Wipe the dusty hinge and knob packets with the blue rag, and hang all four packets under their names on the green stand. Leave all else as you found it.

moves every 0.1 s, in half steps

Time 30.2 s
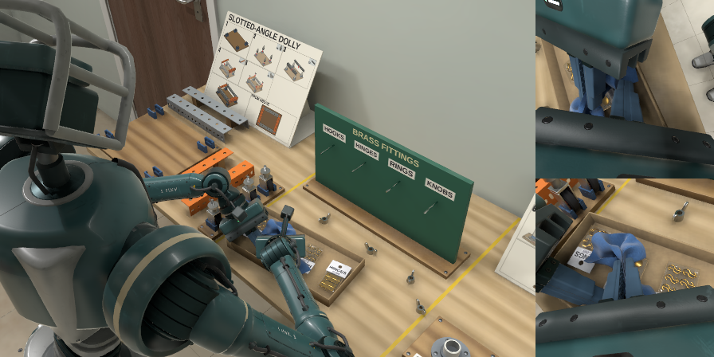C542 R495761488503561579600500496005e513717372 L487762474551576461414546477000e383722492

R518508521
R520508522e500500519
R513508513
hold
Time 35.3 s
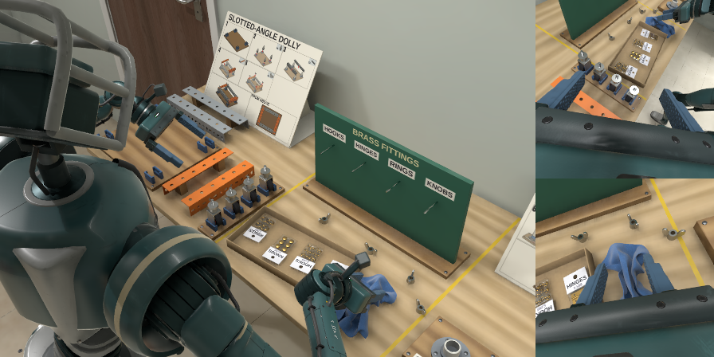C542 R542752444559563551562506421053e514710340 L443714519576557469462500407110e339702498

R475458517523536535500
R471490524531546545500e468546537
R469506528531552548500e455554542
R469508528531554548500e453552546
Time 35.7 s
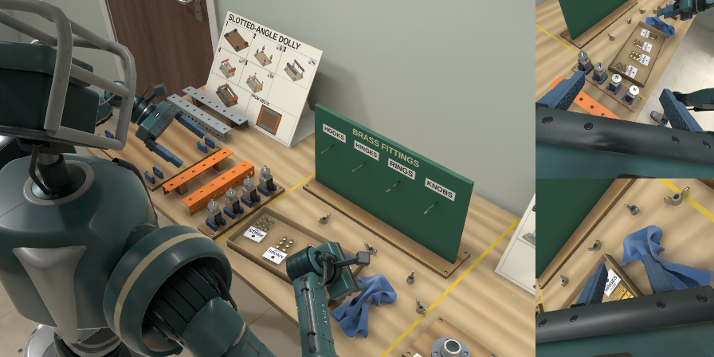C542 R536749449553571546524540411053e509718347 L443714519576557469462500407110e339702498

R470506529531554548500
R469506528530554547500
R468504529528556546500
R468506529526558545500
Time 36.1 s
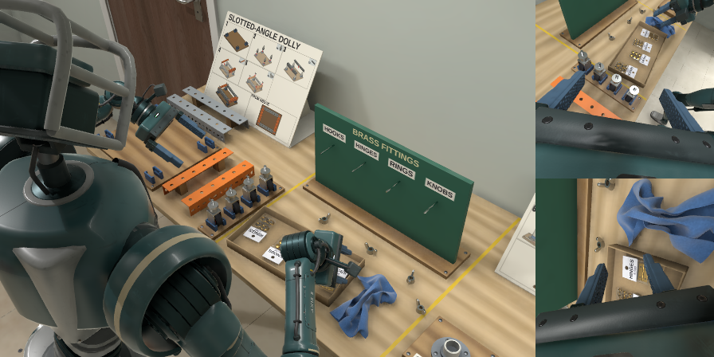C542 R529750455545578543471558424053e498728358 L443714519576557469462500407110e339702498

R470506529523560543500
R469506528522562540500
R469504528522562540500
R469504528521564542500e431516565
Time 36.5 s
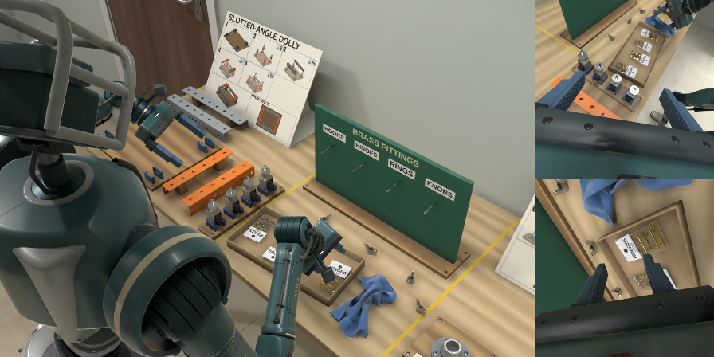C542 R522752461538585537425551458053e486734371 L443714519576557469462500407110e339702498

R470504529520564540500
R468506529516566538503
R469504528516566536500e450496561
R469504528514566535500e478492547
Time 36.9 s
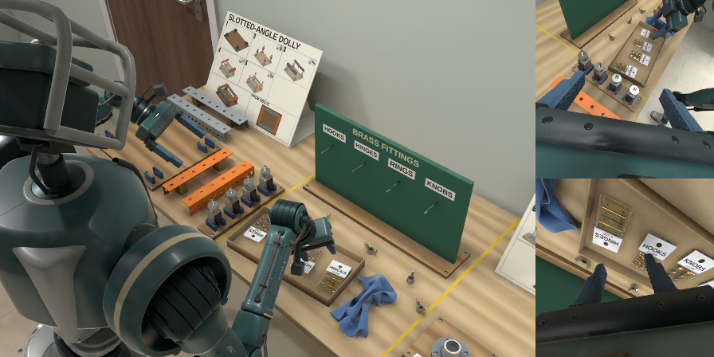C542 R515753467529590532404528507056e472734385 L443714519576557469462500407110e339701498

R469504528513568536500e501490536
R469504528513566536500e513490529
R474504524510554530500e508492521
R482502517506538520500e508494514
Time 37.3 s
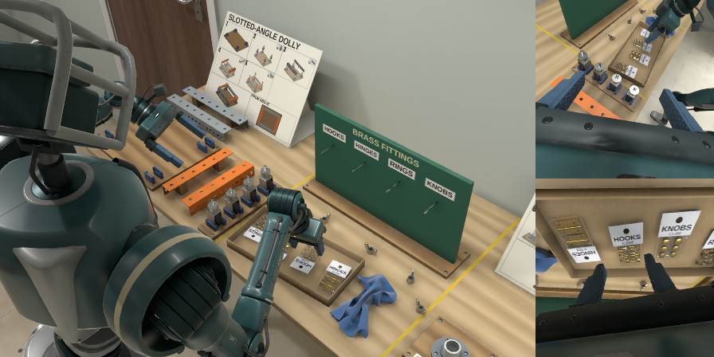C542 R509754473520594528413504549056e473732392 L443714519576557469462500407110e339702498

R490500508504520512500e506496506
R496500502502506504500e504498500
R500500500
hold
R502502501
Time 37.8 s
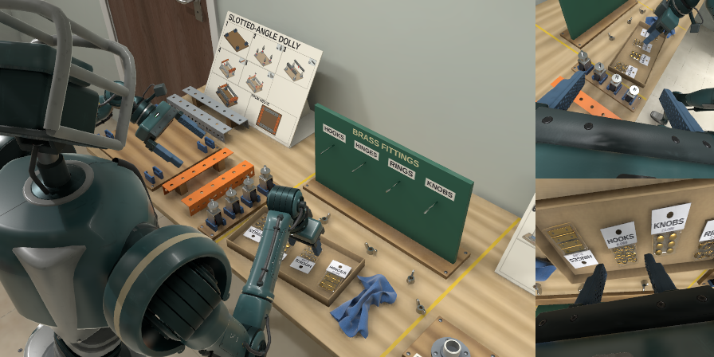C542 R508753473519594529416500554056e474732392 L443714519576557469462500407110e339701498

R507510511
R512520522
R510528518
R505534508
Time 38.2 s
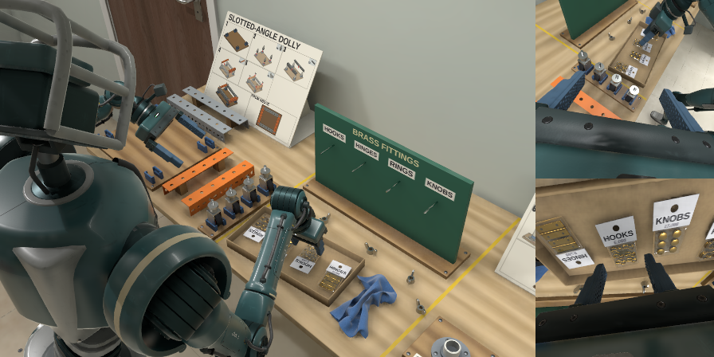C542 R510757477518594528416500554056e475731394 L443714519576557469462500407110e339701498

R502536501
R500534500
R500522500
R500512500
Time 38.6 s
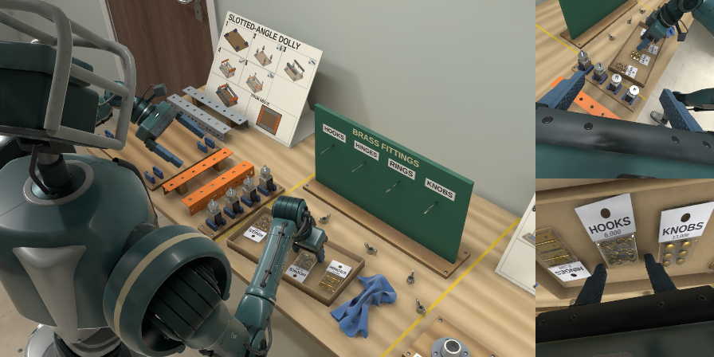C542 R511764477519594529416500554056e474732393 L443714519576557469462500407110e339701498

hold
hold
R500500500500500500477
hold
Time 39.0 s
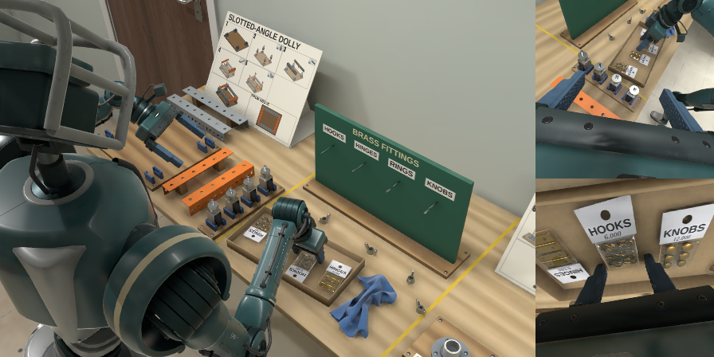C542 R511765477519594529416500554051e474732393 L443714519576557469462500407110e339701498

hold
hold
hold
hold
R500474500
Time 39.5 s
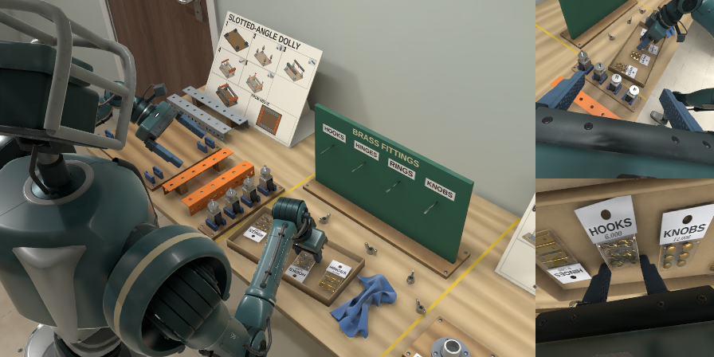C542 R511765477519594529416500554043e474732393 L443714519576557469462500407110e339701498

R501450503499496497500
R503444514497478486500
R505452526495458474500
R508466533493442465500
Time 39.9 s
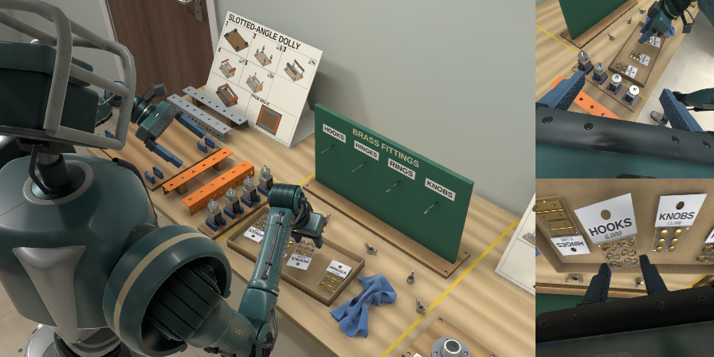C542 R511754480524592530409510540043e478730395 L443714519576557469462500407110e339701498

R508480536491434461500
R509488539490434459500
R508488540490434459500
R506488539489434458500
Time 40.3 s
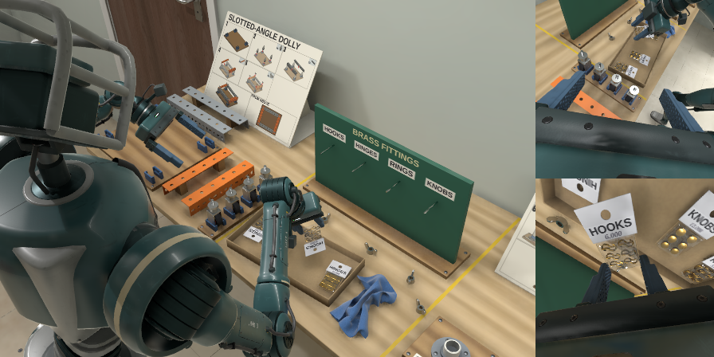C542 R513750488535586538409541491043e488727395 L443714519576557469462500407110e339701498

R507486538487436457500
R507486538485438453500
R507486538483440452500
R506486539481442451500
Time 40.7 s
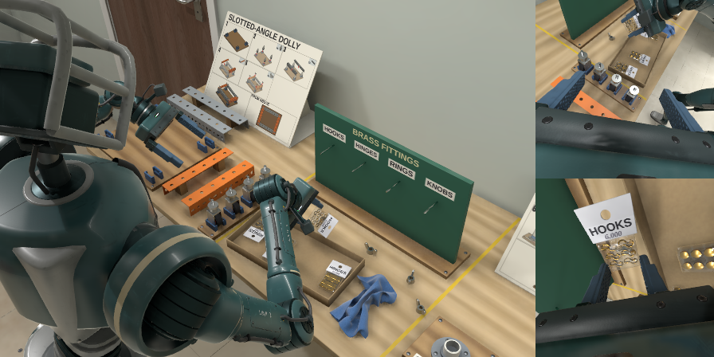C542 R514747496543577547442564449043e497722397 L443714519576557469462500407110e339701498

R506486539481444448500
R507486538479446447500
R507486538477448446500
R507484538474450444500
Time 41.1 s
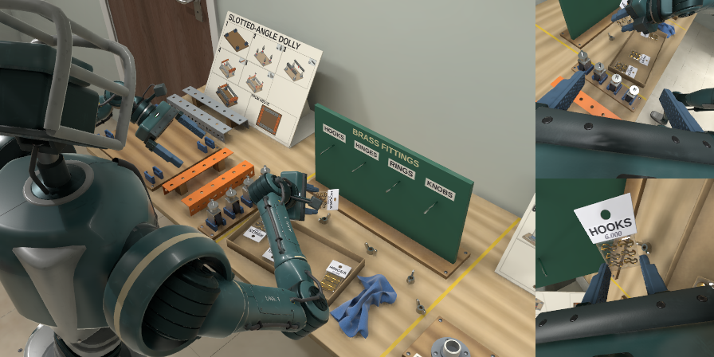C542 R516744505552566555496566425043e504715401 L443714519576557469462500407110e339701498

R507484538472452443500
R505484538472454443500
R505484538470456442500
R505484538472458440500
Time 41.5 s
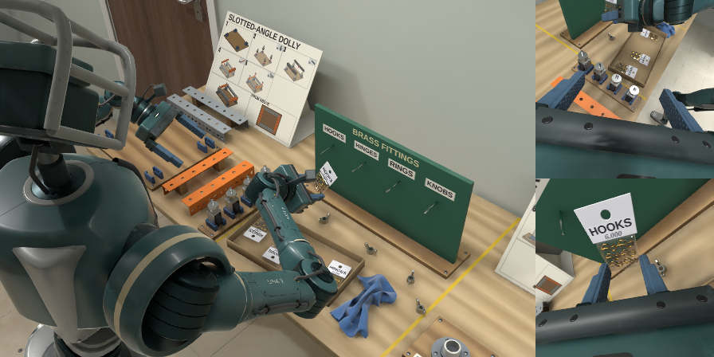C542 R518741513558554561547538421043e507707407 L443714519576557469462500407110e339701498

R506486536472460443500
R504490528477468453500
R502490520483478466500
R500494512491488480500
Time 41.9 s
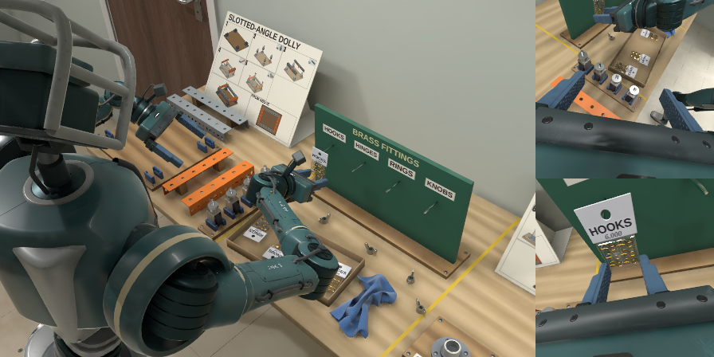C542 R519739519561543566573503431043e508702412 L443714519576557469462500407110e339701498

hold
hold
hold
R496520495500500504500
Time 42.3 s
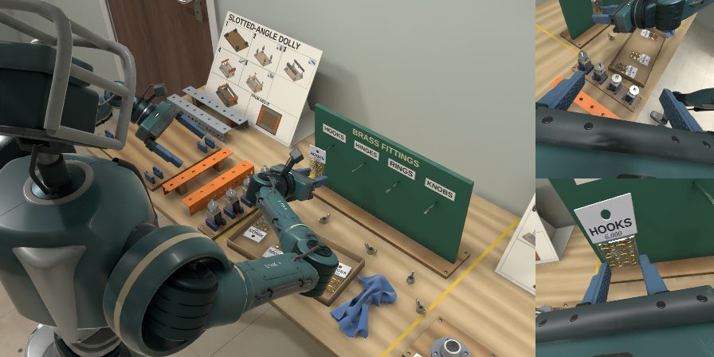C542 R518738520561542567574500433043e508701412 L443714519576557469462500407110e339701498

R492538490497498508500
R490544489496498510500
R491540492496498510500
R493524496
